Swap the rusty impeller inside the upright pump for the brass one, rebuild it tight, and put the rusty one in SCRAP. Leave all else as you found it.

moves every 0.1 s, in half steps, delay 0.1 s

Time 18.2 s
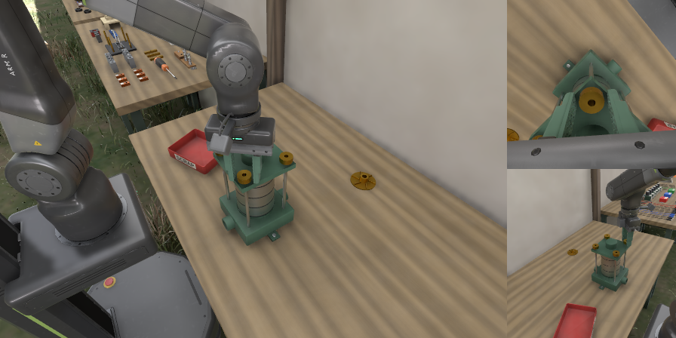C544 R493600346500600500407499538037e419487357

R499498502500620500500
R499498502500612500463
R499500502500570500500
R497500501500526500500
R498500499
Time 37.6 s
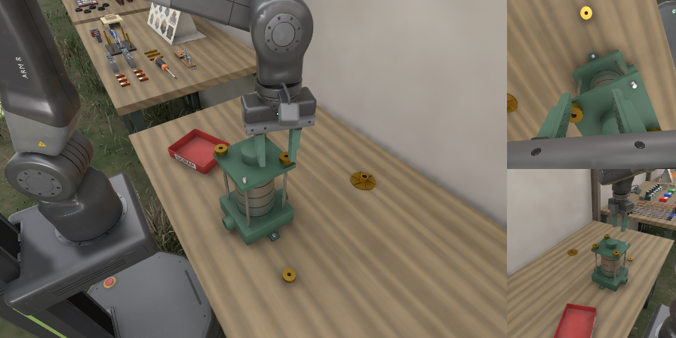C544 R507589353500600499400500497046e424489359

R479500599500578500500
R479504590500570500500
R481512578501564498500
R485530560503560499500
R489546544502558501500
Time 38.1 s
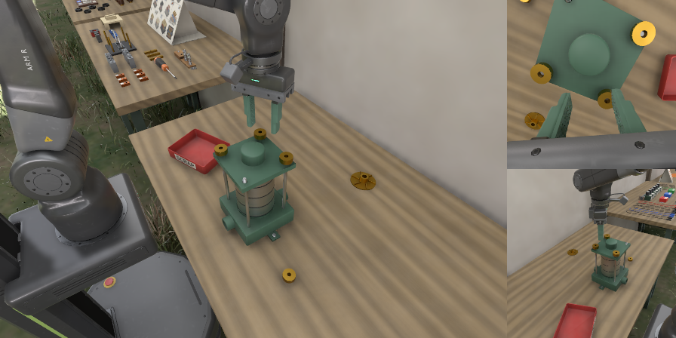C544 R502591377500600499419501559046e422488365

R495548522500548500500
R498538508501534498500
R498522499
R498506499500504500500
hold
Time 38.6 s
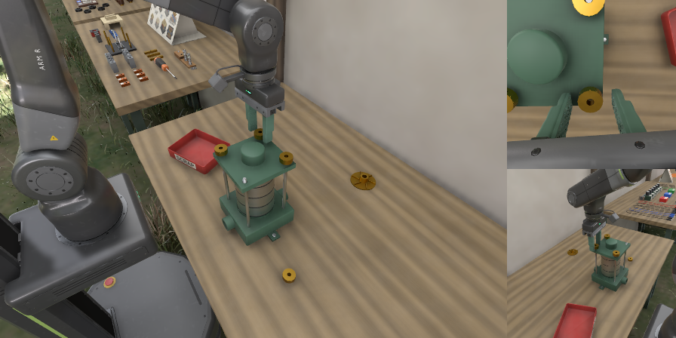C544 R501601381500600500441500581046e426490367

R498498499
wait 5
R499500497500500500493
R499502497500500500460
R499502497500500500460
R498500499500500500460
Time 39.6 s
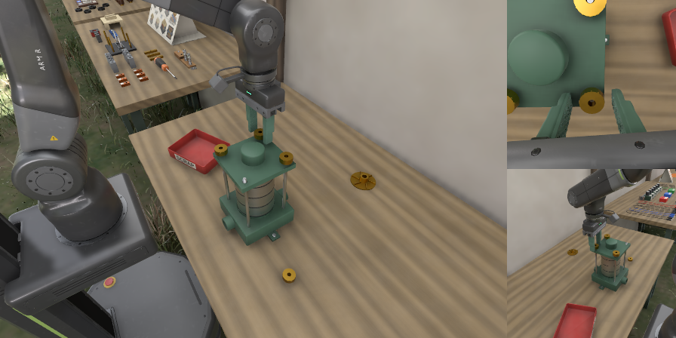C544 R501601381500600500441500581046e426490367

R498500499500500500460
R499500497501500498473
hold
hold
hold
